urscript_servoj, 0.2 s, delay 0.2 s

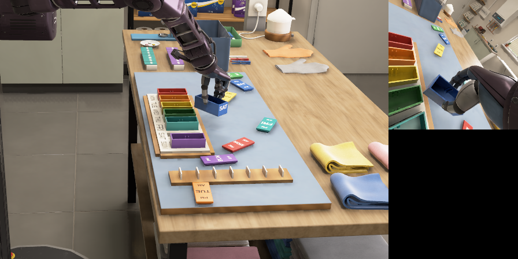R joints 104 30 -141 93 71 -13 43, 555 -97 111, -1 0 -100, 78 63 -1, 35, tips 12 14 104, 20 62 105, 5 62 105, -8 36 47, -18 35 43. Torso joints 745. Base. Camera 219 -1770 773, 16 90 -41, 99 -15 5
servoj([1.8215, 0.5248, -2.4626, 1.6171, 1.2402, -0.2216, 0.7491])
rq_move(144)
set_thumb([0.012, 0.014, 0.104])
set_index([0.020, 0.062, 0.105])
set_middle([0.005, 0.062, 0.105])
set_ring([-0.008, 0.036, 0.047])
set_little([-0.018, 0.035, 0.043])
set_torso([0.745])
set_base([0.000, 0.000, 0.0000])

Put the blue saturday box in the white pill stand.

servoj([1.6745, 0.6648, -2.1888, 1.7259, 0.9030, -0.5532, 1.0745])
rq_move(190)
set_thumb([0.014, 0.031, 0.101])
set_index([0.019, 0.053, 0.104])
set_middle([0.005, 0.055, 0.103])
set_torso([0.747])
set_base([0.000, 0.000, -0.0002])
